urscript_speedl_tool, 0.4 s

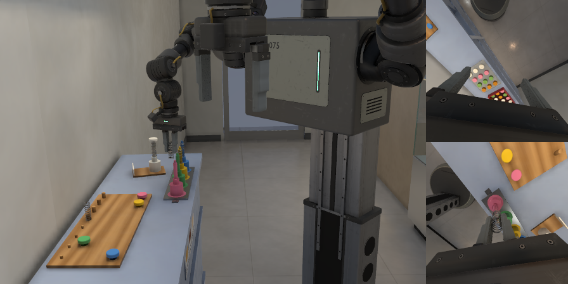R -165 473 1557, -1 100 0, -93 -1 37, 19. L 23 132 694, 0 100 0, 66 0 -75, 110. Base. Camera 657, -1 28 96, 100 3 0

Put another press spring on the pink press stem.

speedl(in_tool([-0.019, -0.015, 0.013, 0.00, 0.00, 0.00]), a=5) # right
rq_move(224) # right
speedl(in_tool([0.000, 0.000, 0.000, 0.00, 0.00, 0.00]), a=5) # left
rq_move(0) # left
set_base([0.000, 0.000, 0.000])
